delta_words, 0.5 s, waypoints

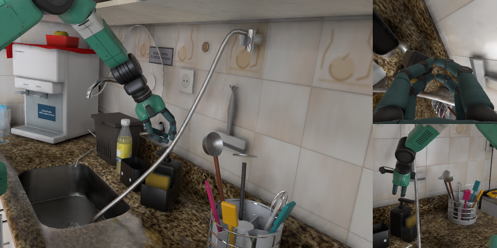R -38 267 985, 53 82 22, 83 -55 6, 0, tips 18 -7 147, 18 9 147, -18 9 147, -18 -9 147. Camera 486, 2 22 98, 100 -9 0

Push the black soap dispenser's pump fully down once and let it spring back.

R down 29 away 1 tipaway 0 close 1t500518491i500475487m500474487r500526487
